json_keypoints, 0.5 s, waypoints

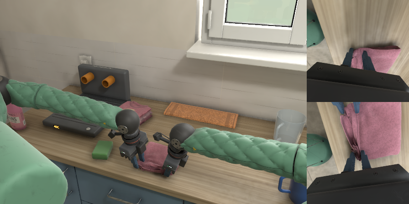R 643 -76 19, 17 31 -94, 98 2 18, 19. L 646 49 17, 18 -7 -98, 96 -21 19, 28. Camera -114 -372 744, 80 37 -47, 41 -91 -2
{"right": {"points": [623.0, -112.6, 131.0, 624.4, -76.3, 15.0, 662.4, -75.6, 22.1]}, "left": {"points": [624.6, 58.3, 134.4, 669.4, 44.5, 21.4, 623.4, 54.4, 12.1]}}

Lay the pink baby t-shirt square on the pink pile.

{"right": {"points": [626.9, -112.8, 130.1, 637.1, -76.0, 15.5, 662.7, -75.6, 21.0]}, "left": {"points": [627.7, 55.6, 132.7, 665.6, 45.0, 18.6, 640.0, 50.6, 12.7]}}
